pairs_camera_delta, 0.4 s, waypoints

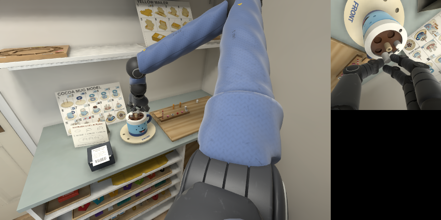R -167 -9 898, -15 38 91, -91 -41 2, 3, tips 0 -15 175, 15 19 178, -15 2 175. Base. Head -60 32. Camera 663, 0 -85 -53

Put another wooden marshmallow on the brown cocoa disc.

position x=-32 y=+19 z=-23 rotation rx=+0.1 ry=+7.1 rz=+5.1 grip=-3 thumb thumb_x=+0 thumb_y=+7 thumb_z=-3 index index_x=+0 index_y=-13 index_z=-5 middle middle_x=+0 middle_y=+1 middle_z=+0 | base forward=+0 left=+0 turn_left=+0.0
